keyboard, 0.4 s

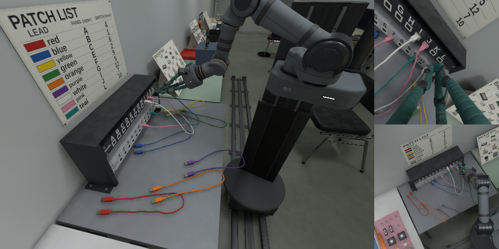R -123 395 760, -86 48 18, -47 -88 9, 16. Base. Camera 576, -1 63 77, 100 1 0

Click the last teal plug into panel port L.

> a3 f1 x16
